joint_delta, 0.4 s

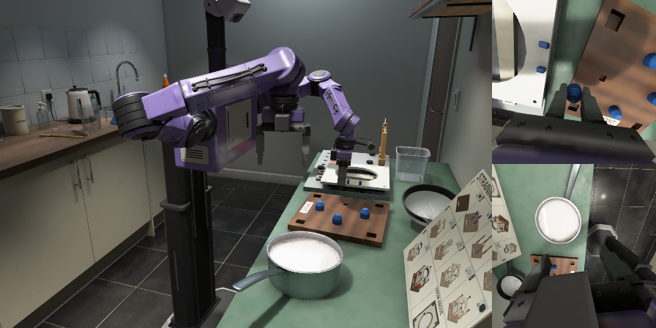R joints 154 72 50 113 66 131 -118, 410 -345 303, 0 0 -100, -96 -29 0, 94. L joints 108 37 64 106 -54 -86 -81, 471 128 87, -2 1 -100, 18 -98 -1, 28. Torso joints 765. Base. Camera 684 -1131 578, -40 86 -32, 91 42 -2

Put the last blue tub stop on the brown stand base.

R499501501502501499502500 L443375521377488527493472 T501 B500500500
